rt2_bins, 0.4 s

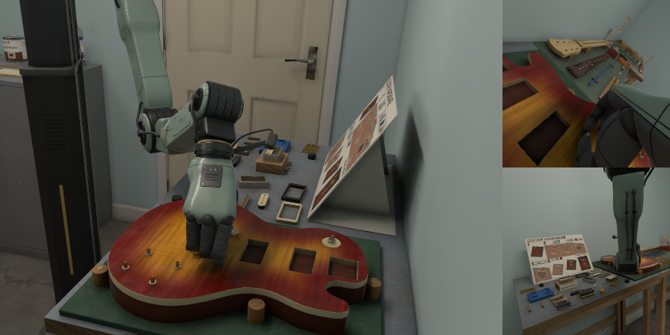R 204 -635 60, 0 0 -100, -28 -96 0, 5, tips 23 38 129, 24 71 131, 8 53 86, -14 49 77. Base. Camera 84 -1264 498, 24 89 -39, 97 -24 5

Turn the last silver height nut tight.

0 128 128 128 128 128 128 233 124 122 129 131 135 130 128 128 128 128 128 128 128 128 128
